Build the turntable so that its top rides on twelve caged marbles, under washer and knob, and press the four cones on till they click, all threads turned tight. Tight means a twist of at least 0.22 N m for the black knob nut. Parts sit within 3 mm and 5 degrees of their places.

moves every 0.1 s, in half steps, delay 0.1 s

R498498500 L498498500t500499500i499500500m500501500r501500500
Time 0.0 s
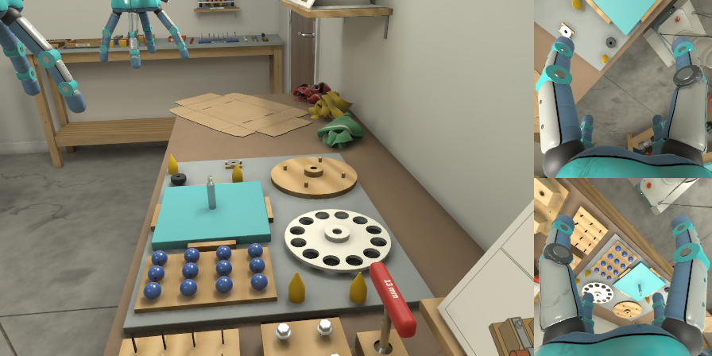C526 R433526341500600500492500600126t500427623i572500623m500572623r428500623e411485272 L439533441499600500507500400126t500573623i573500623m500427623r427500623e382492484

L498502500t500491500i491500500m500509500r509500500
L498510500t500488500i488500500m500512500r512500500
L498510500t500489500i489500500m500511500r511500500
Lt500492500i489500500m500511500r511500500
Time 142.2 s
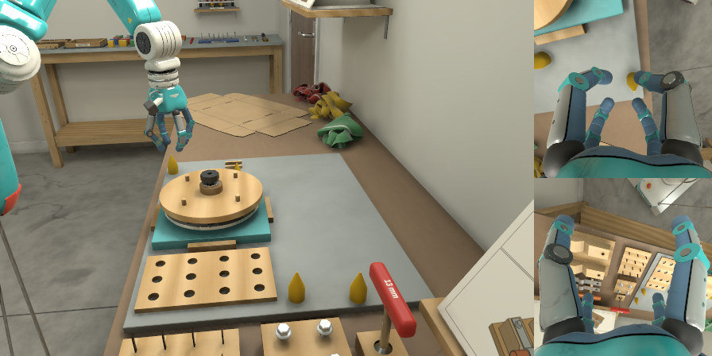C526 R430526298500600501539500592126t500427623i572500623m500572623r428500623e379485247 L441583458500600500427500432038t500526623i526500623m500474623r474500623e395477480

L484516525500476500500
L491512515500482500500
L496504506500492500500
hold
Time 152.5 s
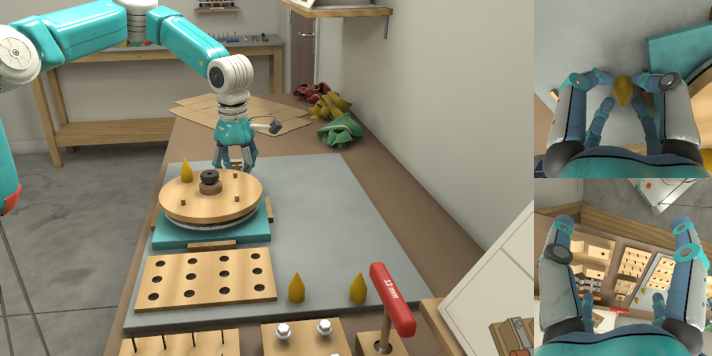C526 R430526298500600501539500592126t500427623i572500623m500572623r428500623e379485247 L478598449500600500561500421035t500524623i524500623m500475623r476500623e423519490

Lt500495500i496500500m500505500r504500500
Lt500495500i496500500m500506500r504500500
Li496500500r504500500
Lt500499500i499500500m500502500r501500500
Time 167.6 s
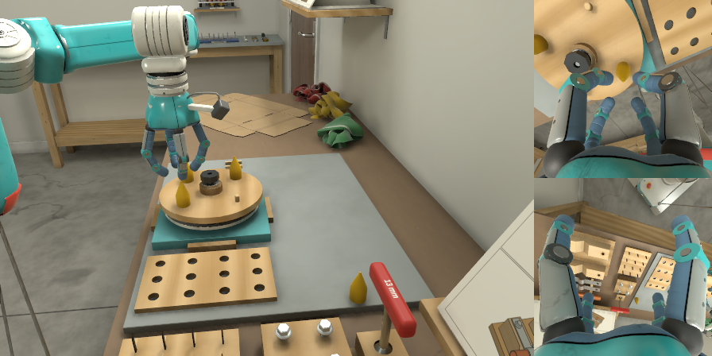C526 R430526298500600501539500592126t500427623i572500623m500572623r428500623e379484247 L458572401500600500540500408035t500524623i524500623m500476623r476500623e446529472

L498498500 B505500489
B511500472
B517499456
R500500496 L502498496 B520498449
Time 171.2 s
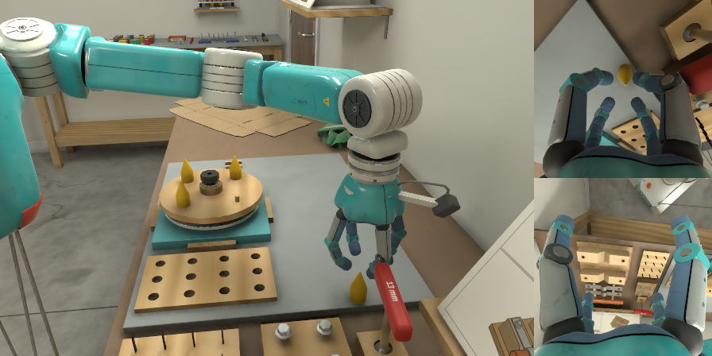C526 R428526283500600501553500585126t500427623i572500623m500572623r428500623e370484241 L527587358500600500525500403035t500524623i524500623m500476623r476500623e482538414

L498496502
hold
hold
L496520500
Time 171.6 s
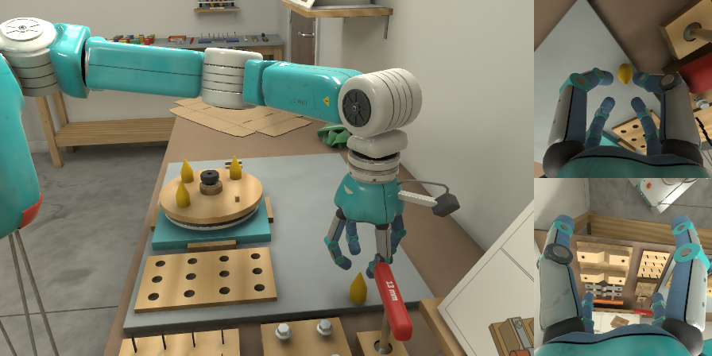C526 R428526283500600501553500585126t500427623i572500623m500572623r428500623e370484241 L527587358500600500525500403035t500524623i524500623m500476623r476500623e482538414

L492544497
L494552498
L496544500
L498524500
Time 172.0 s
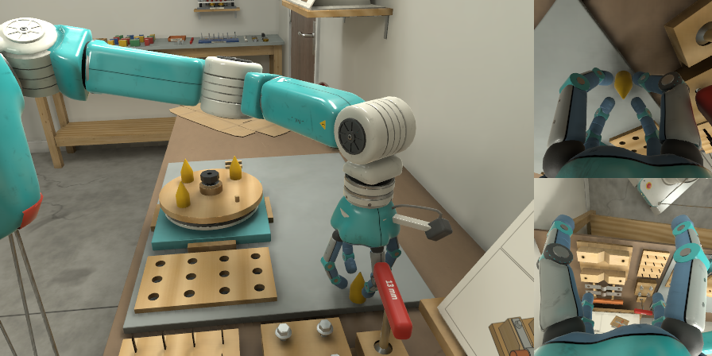C526 R428526283500600501553500585126t500427623i572500623m500572623r428500623e370484241 L526597357500600500525500403035t500524623i524500623m500476623r476500623e481543414

L498506502
hold
hold
hold
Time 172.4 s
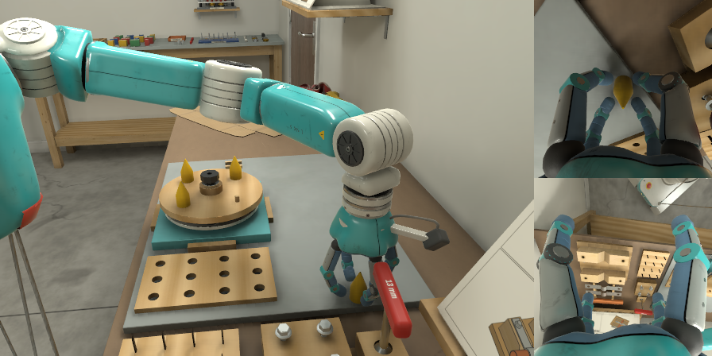C526 R428526283500600501553500585126t500427623i572500623m500572623r428500623e370484241 L526598358500600500525500403035t500524623i524500623m500476623r476500623e481543414

Lt500496500i495500500m500504500r503500501
Lt500495500m500505500r504500501
Lt500495500i494500500m500505500r505500500
Lt500495500i495500500m500505500r506500500
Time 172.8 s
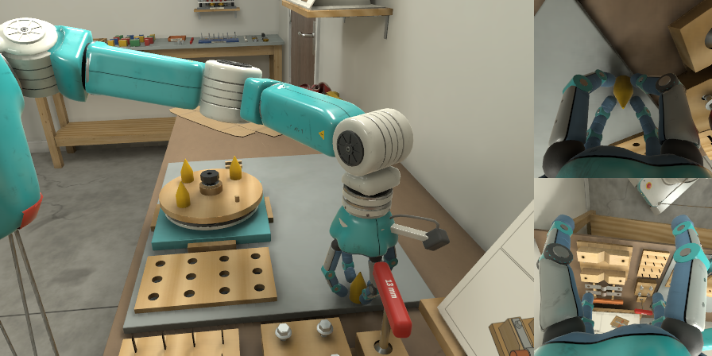C526 R428526283500600501553500585126t500427623i572500623m500572623r428500623e370484241 L526598358500600500525500403027t500520623i520500623m500480623r479500624e481543414

Lt500497499i495500498m500505498r506500498
Lt500498500i498500500m500503500r503500500
Lt500497499i495500498m500504498r504500498
Lt500494497i490500496m500509496r509500496
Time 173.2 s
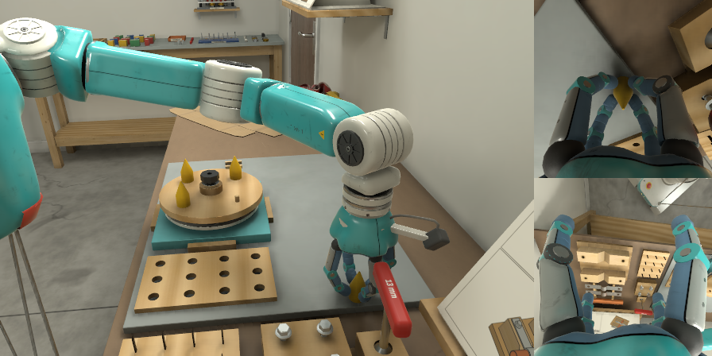C526 R428526283500600501553500585126t500427623i572500623m500572623r428500623e370484241 L526598358500600500525500403022t500518623i517500623m500482623r482500623e481543414

L496496504t500491495i486500493m500513493r513500493
L481488519t500492496m500512494
L463476538
L446466555r512500495
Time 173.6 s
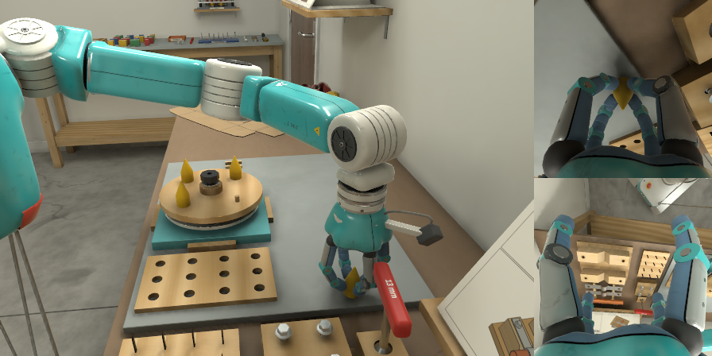C526 R428526282500600501553500585126t500427623i572500623m500572623r428500623e370484241 L523596361500600500525500403019t500516622i516500623m500484622r484500622e480543421

L436462564
L432462568
L429460570
L429460570
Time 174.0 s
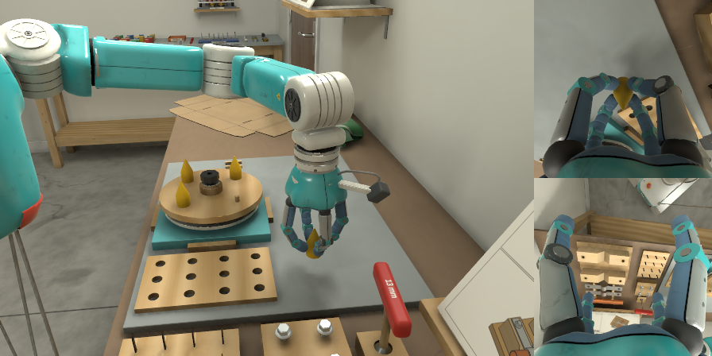C526 R428526283500600501553500585126t500427623i572500623m500572623r428500623e370484241 L510589374501600500525500403019t500516622i516500623m500484622r484500623e478539436

L431460570
L431458570
L431460570
L432460568
